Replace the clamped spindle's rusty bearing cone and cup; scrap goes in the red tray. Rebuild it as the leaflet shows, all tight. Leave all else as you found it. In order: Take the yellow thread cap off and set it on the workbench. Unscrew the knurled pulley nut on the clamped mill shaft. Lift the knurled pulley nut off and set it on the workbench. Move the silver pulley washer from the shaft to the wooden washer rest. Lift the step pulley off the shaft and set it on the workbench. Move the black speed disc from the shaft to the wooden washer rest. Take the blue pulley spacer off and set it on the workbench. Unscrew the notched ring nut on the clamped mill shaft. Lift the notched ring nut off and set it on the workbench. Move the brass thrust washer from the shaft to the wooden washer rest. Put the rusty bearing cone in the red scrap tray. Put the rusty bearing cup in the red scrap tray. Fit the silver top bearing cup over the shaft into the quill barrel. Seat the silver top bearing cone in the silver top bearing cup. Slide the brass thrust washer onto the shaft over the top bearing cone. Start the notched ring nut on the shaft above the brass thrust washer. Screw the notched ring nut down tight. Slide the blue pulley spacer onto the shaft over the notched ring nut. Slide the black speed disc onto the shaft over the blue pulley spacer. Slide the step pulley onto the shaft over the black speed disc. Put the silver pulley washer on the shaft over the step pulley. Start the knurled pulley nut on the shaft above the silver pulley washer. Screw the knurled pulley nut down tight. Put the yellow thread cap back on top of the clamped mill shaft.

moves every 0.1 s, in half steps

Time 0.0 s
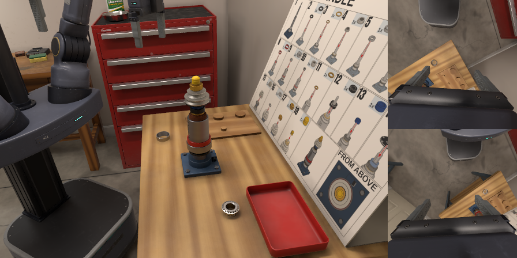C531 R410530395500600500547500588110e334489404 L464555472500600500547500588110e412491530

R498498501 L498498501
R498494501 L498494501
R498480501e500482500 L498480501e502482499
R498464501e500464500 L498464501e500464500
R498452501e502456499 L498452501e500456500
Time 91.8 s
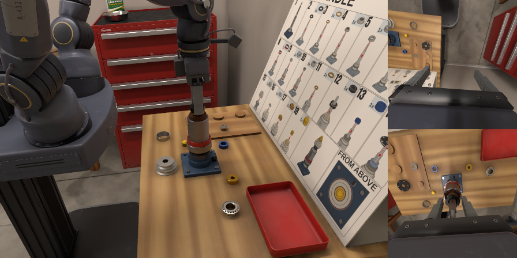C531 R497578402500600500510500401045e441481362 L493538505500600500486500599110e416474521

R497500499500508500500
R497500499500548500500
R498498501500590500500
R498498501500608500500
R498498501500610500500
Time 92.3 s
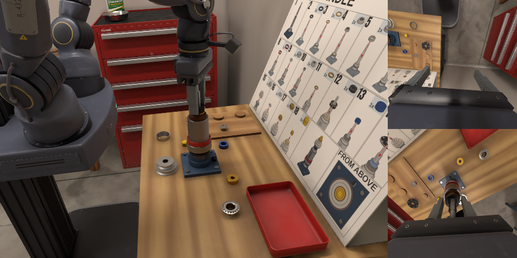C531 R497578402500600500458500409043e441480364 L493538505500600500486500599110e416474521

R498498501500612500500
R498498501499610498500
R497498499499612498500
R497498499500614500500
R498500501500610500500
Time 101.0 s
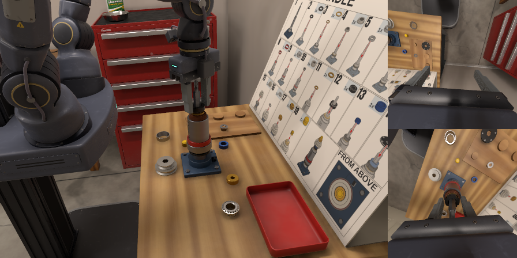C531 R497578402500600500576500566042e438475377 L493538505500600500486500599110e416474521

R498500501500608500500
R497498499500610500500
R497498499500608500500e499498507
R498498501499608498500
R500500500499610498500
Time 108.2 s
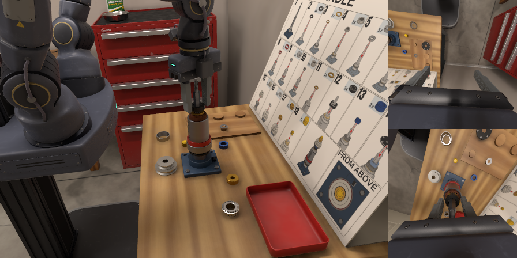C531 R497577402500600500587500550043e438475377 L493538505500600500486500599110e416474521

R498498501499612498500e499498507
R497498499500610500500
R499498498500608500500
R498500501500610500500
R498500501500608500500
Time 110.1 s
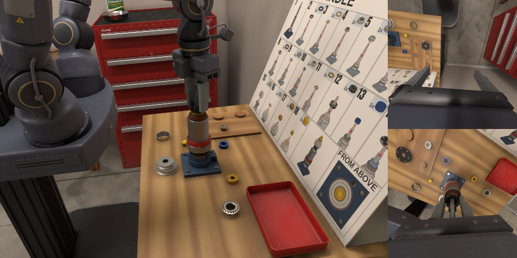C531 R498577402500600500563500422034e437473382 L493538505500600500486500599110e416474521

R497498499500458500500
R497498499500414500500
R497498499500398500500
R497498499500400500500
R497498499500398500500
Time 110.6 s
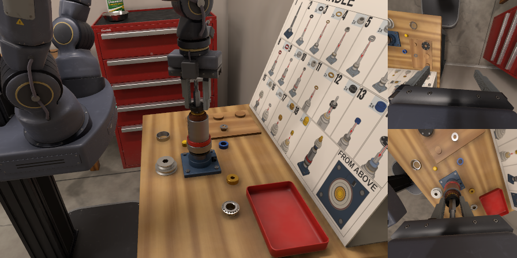C531 R497577402500600500598500479034e437474379 L493538505500600500486500599110e416474521

R497498499500396500500
R497498499500398500500
R499498498500398500500
R499498498500396500500
R499498498500398500500
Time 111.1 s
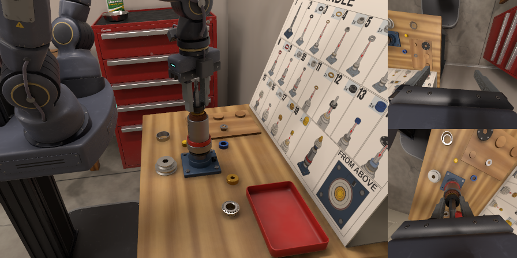C531 R497577402500600500580500561034e437475376 L493538505500600500486500599110e416474521

R499498498498398501500
R500498500498398501500
R500498500500400500500
R500498500500396500500
R500498500500398500500
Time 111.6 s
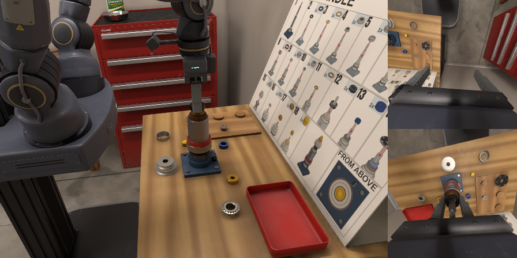C531 R497577402500600500498500600034e438476373 L493538505500600500486500599110e416474521

R500498500500396500500
R500498500500396500500
R500498500500396500500
R500498500499398498500
R498498501500398500500
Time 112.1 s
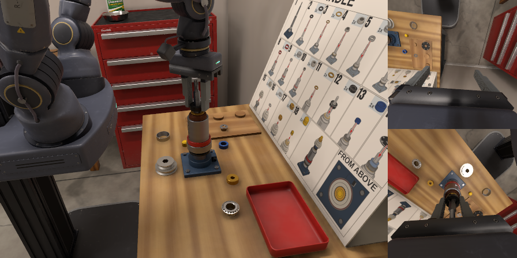C531 R497577402500600500417500555034e439477370 L493538505500600500486500599110e416474521

R499498503500398500500
R499498503500406500500
R498494501500440500500
R498492501502478499500
hold
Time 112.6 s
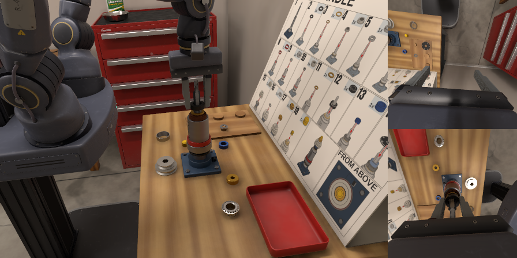C531 R497576402500600500401500484034e439478368 L493538505500600500486500599110e416474521

R498496501
hold
hold
hold
R497490499500516500500
R497478499500532500500
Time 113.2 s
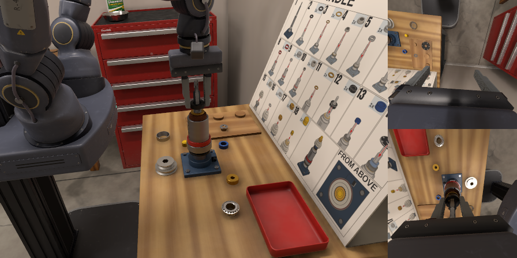C531 R497576402500600500401500488034e438477368 L493538505500600500486500599110e416474521

R498462501500536500500
R498452501500536500500
R498444501500536500500
R498442501500536500500
R499440498500536500500
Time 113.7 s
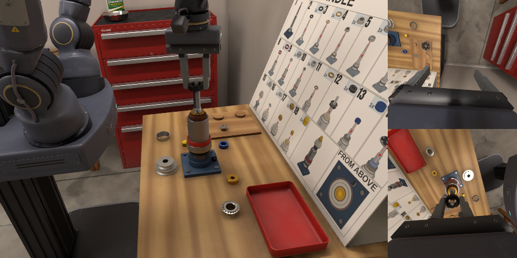C531 R497563402500600500402500522034e432475369 L493538505500600500486500599110e416474521

R499440496500536500500
R499448481498536501500
R501460465500536500500
R504482447500536500500
R504504434500536500500
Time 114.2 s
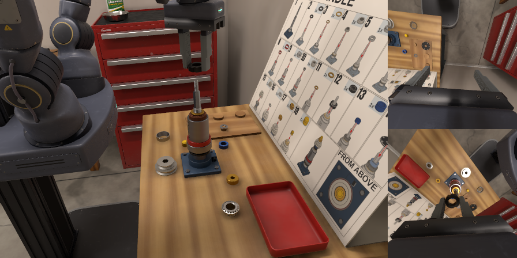C531 R498551397500600500414500551034e427474368 L493538505500600500486500599110e416474521

R504534440500536500500
R502558456500536500500
R502576471497536499500
R501584480497534499500
R500588483500536500500
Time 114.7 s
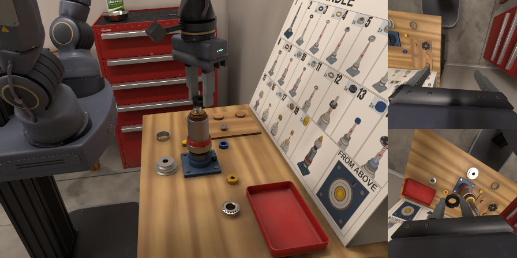C531 R500568384500600499439500579034e431475367 L493538505500600500486500599110e416474521

R500586483502536499500
R500588483500536500500e546520490
R500588485499536498500
R498590484499536498500
R498588484500534500500
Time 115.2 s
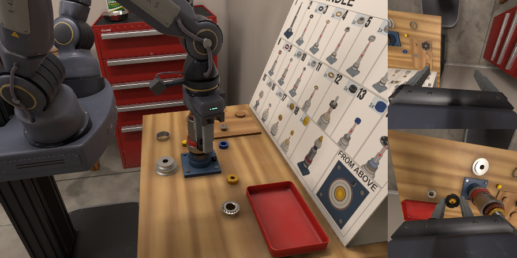C531 R500592379500600500469500595034e444481366 L493538505500600500486500599110e416474521

R499592487500524500500
R501594491499514498500
R499584496499510498500
R497566499500508500500
R497544499500508500500
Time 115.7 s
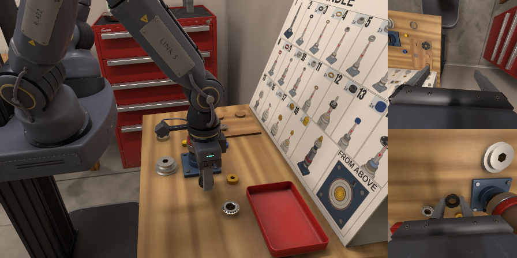C531 R500616377500600500484500599034e460491366 L493538505500600500486500599110e416474521

R497528499499508498518
R498514501
R498502501500502500500
hold
hold
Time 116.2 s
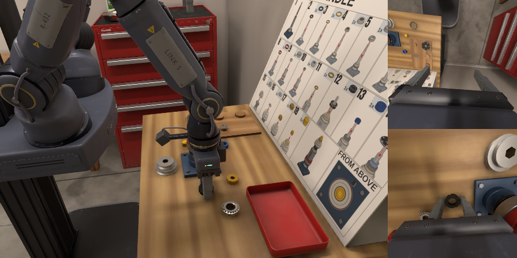C531 R500620377500600500488500599048e462493367 L493538505500600500486500599110e416474521

hold
hold
hold
R498482501
R498460501
R499430503
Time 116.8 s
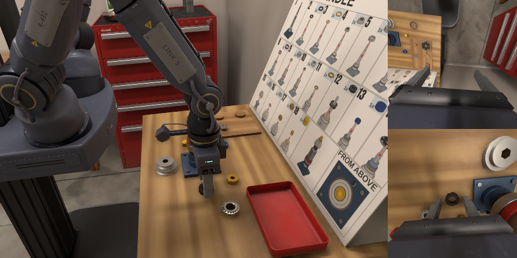C531 R500616377500600500488500599052e460491367 L493538505500600500486500599110e416474521

R498408505500500500493
R496396512
R496394517
R497392519
R497390520
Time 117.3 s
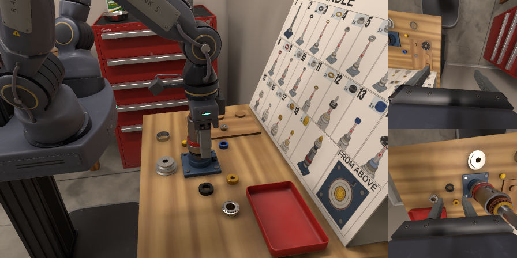C531 R500592380500600500488500599045e442479368 L493538505500600500486500599110e416474521

R497390520
R497392520
R497392520
R495398526
R494416543
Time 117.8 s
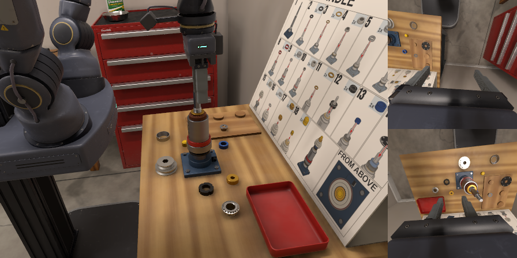C531 R499560386500600500488500599045e428474369 L493538505500600500486500599110e416474521

R493446559
R493482568
R492514566
R494544545
R496562521
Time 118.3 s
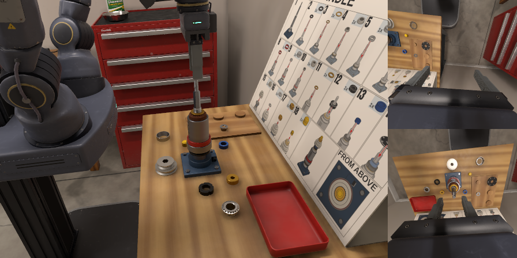C531 R498557401500600499488501599045e430474371 L493538505500600500486500599110e416474521

R498570505
R497568499
R497566499
R498560501
R498546501
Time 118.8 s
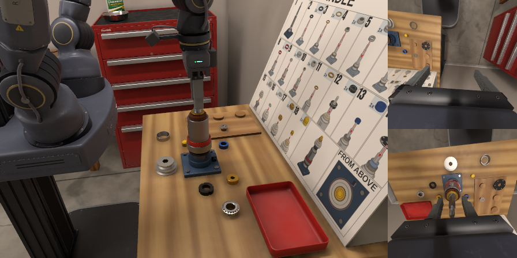C531 R498576402500600500488500599045e438476372 L493538505500600500486500599110e416474521

R497528499
R497514499
hold
R497498499500498500500
R497498499500498500460
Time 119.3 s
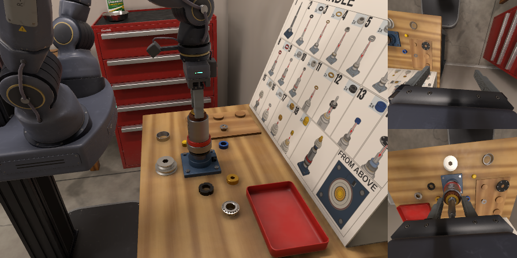C531 R497580402500600500487500599045e440477373 L493538505500600500486500599110e416474521

R498498501500500500460
R498498501500500500460
hold
hold
R498498501500500500467
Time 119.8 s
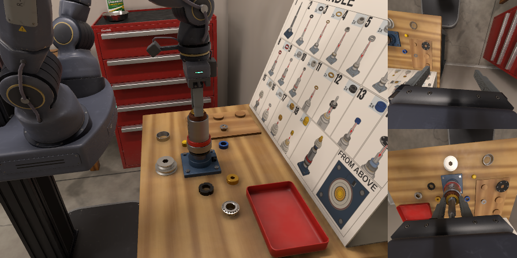C531 R497580402500600500487500599032e440477373 L493538505500600500486500599110e416474521

hold
hold
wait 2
R497488499
R497474499
R500456500
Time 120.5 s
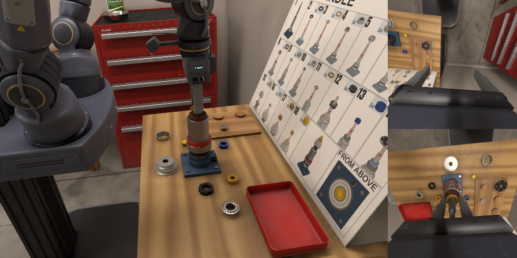C531 R497576402500600500487500599031e439476372 L493538505500600500486500599110e416474521

R500440500
R498434501
R498432501
R499432503
R498434505
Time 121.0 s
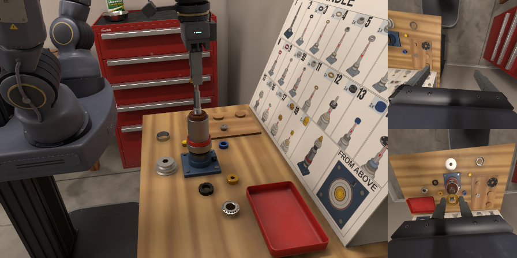C531 R498560402500600500487500599031e431474371 L493538505500600500486500599110e416474521

R499444524
R500460548
R503488572
R504516585
R502550575
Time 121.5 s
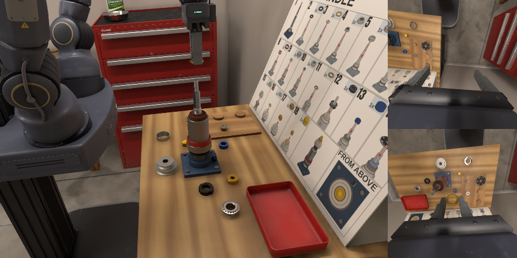C531 R498555419499600499487501599031e435474375 L493538505500600500486500599110e416474521

R501576558e551514520
R499592546502502499500
R500594539
R500596539
R500596539
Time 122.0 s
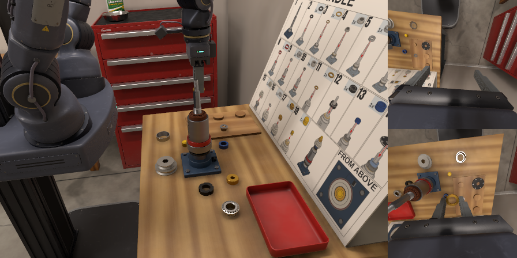C531 R499580431499600500488500599031e450479383 L493538505500600500486500599110e416474521

R500596539
R500594537
R498596533
R500596528
R500582517
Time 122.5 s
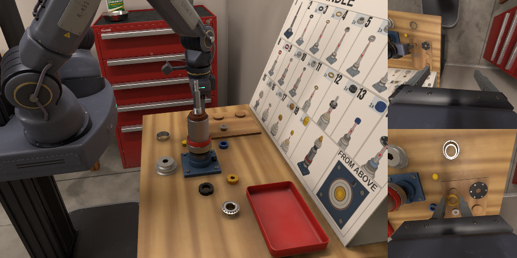C531 R499604439499600500488500599031e466489396 L493538505500600500486500599110e416474521

R499566507
R498544501
R499526498499500498517
R497514499
hold
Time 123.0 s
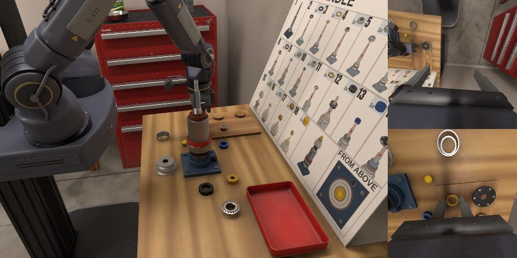C531 R499616440500600499488501599040e471495401 L493538505500600500486500599110e416474521

hold
R499498498
hold
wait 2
R497482499e496496484
R499460498e486484475
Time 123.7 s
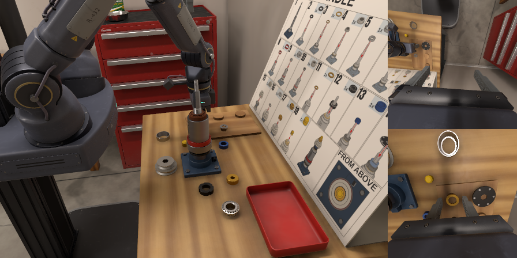C531 R499614440500600499488501599048e471494400 L493538505500600500486500599110e416474521

R499432492
R498408484501500502500
R494396470501500508500
R493396462499500513500
R493396460498500516500
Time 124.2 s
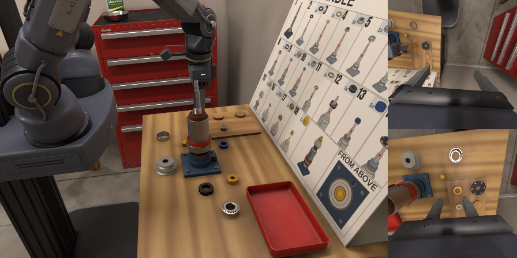C531 R498591434495600500488500599048e459484388 L493538505500600500486500599110e416474521

R493398460499500518500
R493396460499498518500
R492394458497498519500
R491396456497500519500
R493400449498500516500
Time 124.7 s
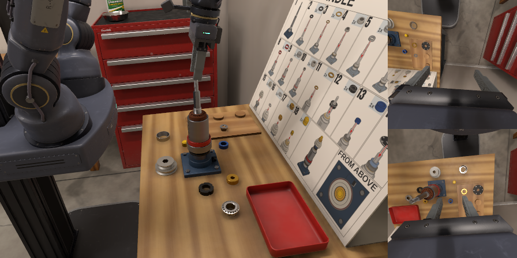C531 R497563423479598498487500599048e449479380 L493538505500600500486500599110e416474521

R492426432498500516500
R490456416497500519500
R491492418498500516500
R493522429497500514500
R494548459
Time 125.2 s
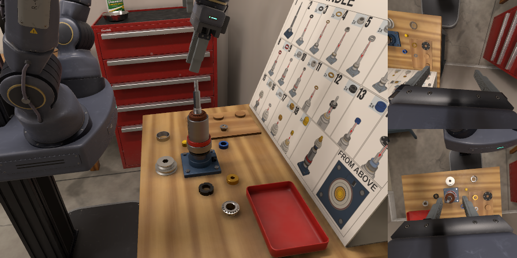C531 R495553405467594496487500599048e446479375 L493538505500600500486500599110e416474521

R497564486499500503500
R497570497
R499568498
R500566500
R498562501
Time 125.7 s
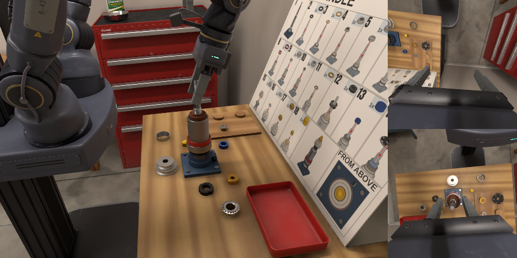C531 R495573402464593495487500599048e453483375 L493538505500600500486500599110e416474521

R498546501
R497530499
R497514499
hold
hold
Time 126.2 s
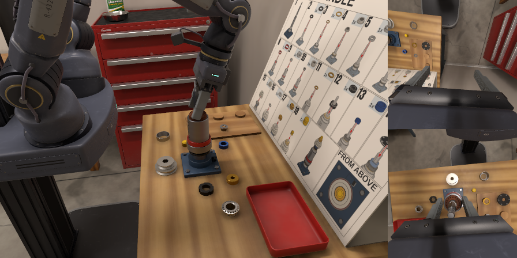C531 R495580402465593495487500599048e456485375 L493538505500600500486500599110e416474521

R498498501
hold
hold
R498498501500500500460
R498498501500500500460
R498498501500500500460
R497500499500500500461
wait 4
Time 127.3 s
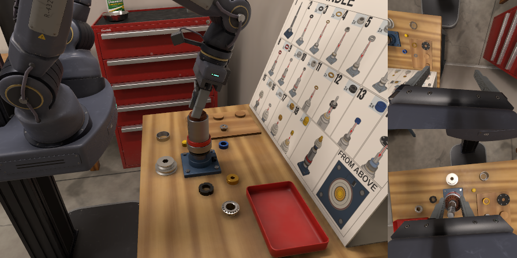C531 R495580402464593495487500599036e456484375 L493538505500600500486500599110e416474521

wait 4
R498490501
R498482501
R498472501
R500466500
R500450500
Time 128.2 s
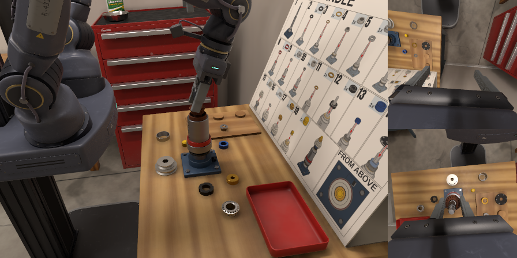C531 R495576402464593495487500599036e454483375 L493538505500600500486500599110e416474521

R498434501
R498428501
R498430501
R497430499
R499430498
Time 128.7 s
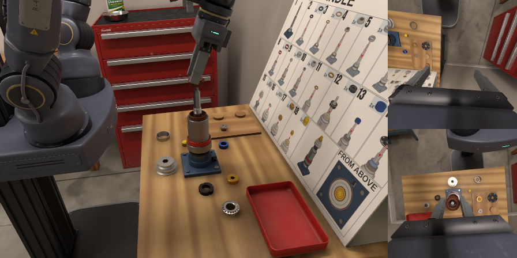C531 R495559402465593495487500599036e447479375 L493538505500600500486500599110e416474521

R510438487
R524450473
R545474450e529516491
R560502435
R563538432
